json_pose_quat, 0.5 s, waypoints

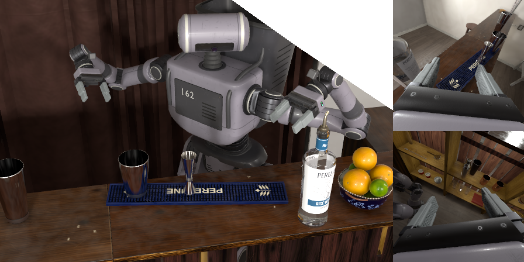R 333 -344 45, 35 76 -54, 92 -18 34, 94. L 316 462 226, 90 -17 -39, -20 -98 -4, 77. Camera 1550 1139 1061, -66 -54 -53, -63 78 -1
{"right": {"position": [0.333, -0.344, 0.045], "rotation": [0.169, -0.623, -0.619, -0.447], "gripper": 0.094}, "left": {"position": [0.316, 0.462, 0.226], "rotation": [0.040, 0.828, -0.096, 0.551], "gripper": 0.077}}

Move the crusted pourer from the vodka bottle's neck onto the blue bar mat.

{"left": {"position": [0.339, 0.566, 0.261], "rotation": [-0.081, 0.815, 0.108, 0.564], "gripper": 0.067}}
